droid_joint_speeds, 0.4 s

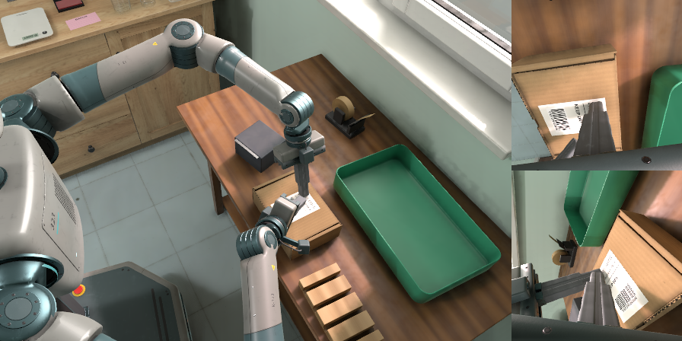R joints 69 41 -78 120 35 -49 -38, 673 -32 113, 65 57 -50, -42 -29 -86, 0. L joints 97 20 -103 79 106 -64 -24, 706 16 80, 5 -30 -95, 98 18 0, 0. Torso joints 579. Camera 384 -560 1035, 18 57 -80, 95 -30 0

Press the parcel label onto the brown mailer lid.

[-0.06, -0.07, -0.04, -0.23, -0.01, 0.16, -0.12, 1.00, 0.00, 0.00, 0.00, 0.00, 0.00, 0.00, 0.00, 1.00, 0.000]
